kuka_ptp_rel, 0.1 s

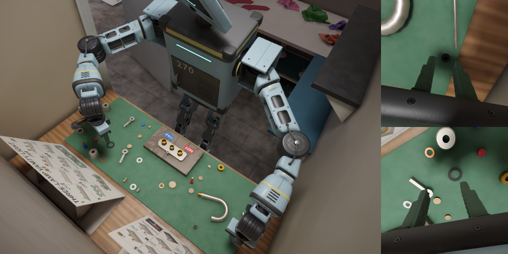R joints 90 34 -87 86 80 -86 66, 519 -192 143, 0 -1 -100, -24 -97 0, 50. L joints 84 55 -92 59 90 -70 4, 515 517 62, 0 0 -100, 0 100 0, 29. Torso joints 498. Base. Camera 805 412 1058, -51 -28 -81, -57 82 7

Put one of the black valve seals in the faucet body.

L: PTP_REL {A1 -0.66, A2 -0.51, A3 0.15, A4 -1.10, A5 0.13, A6 0.53, A7 -0.63}
